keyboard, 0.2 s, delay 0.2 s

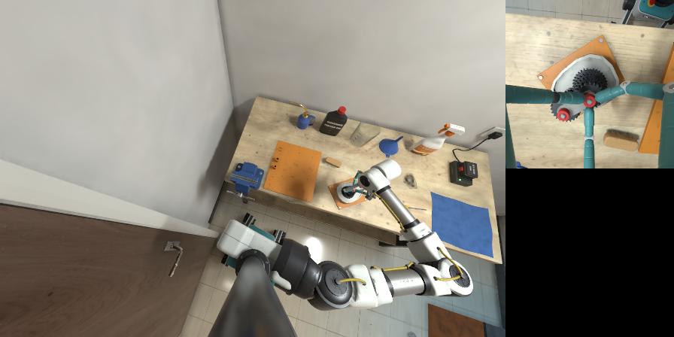R 520 1010 268, 0 100 0, -74 0 68, 17, tips 0 -14 164, 14 8 167, -13 7 167. Base. Camera 1096, -1 93 36, 100 1 0

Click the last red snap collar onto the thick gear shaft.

> z8 thumb 0 -1 2
